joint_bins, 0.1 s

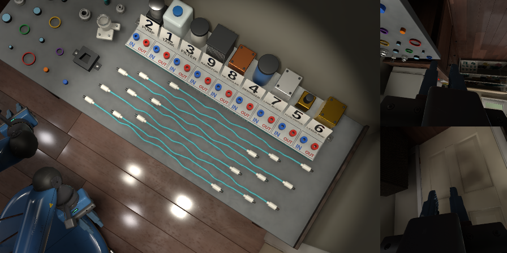R joints -41 8 77 -33 -113 -53, 378 -104 145, -2 -68 -73, 100 -2 0, 23. L joints -9 -6 93 -43 -92 -82, 393 318 145, 2 68 -73, -100 3 0, 23. Torso joints 845. Base. Camera 643 -230 1497, 10 13 -99, 78 -62 0

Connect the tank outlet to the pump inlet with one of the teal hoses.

128 128 128 128 128 128 64 128 128 128 128 128 128 61 128 138 118 131
